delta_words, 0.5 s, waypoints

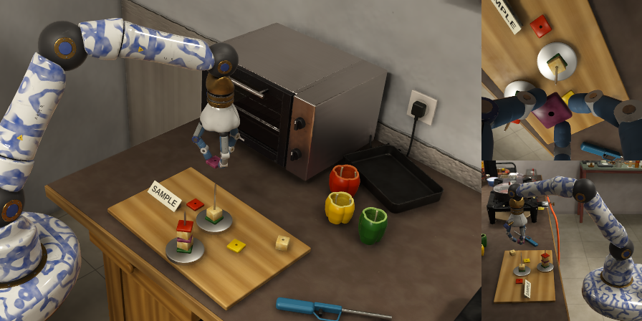R -10 844 1224, 1 100 0, 96 -1 -26, 28, tips 0 -26 146, 14 8 143, -21 13 146. Camera 1058, 3 57 82, 100 -5 0

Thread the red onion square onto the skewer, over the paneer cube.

R right 2 down 46 away 2 tipaway 0 close 14t500506498i501500500m505492497
